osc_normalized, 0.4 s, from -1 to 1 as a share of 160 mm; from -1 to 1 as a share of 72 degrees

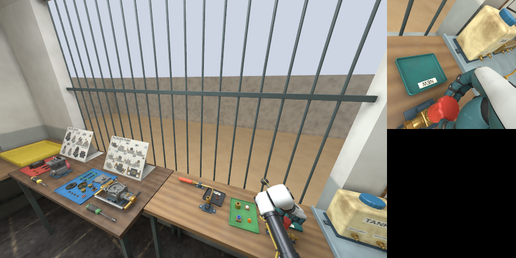R 477 -475 122, 1 1 -100, 17 -99 -1, 34, tips 14 21 124, 24 70 126, 5 71 125, -10 43 56, -22 42 51. Base. Camera 89 -11 735, 93 -7 -35, -7 -100 0

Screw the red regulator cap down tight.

[-0.002, 0.000, 0.001, -0.003, 0.001, -0.271, 0.60, 0.000, 0.000, 0.000, 0.000, 0.000, 0.000, 0.000, 0.000, 0.000, 0.000, 0.000, 0.000, 0.000, 0.000, 0.000, 0.000, 0.000, 0.000]
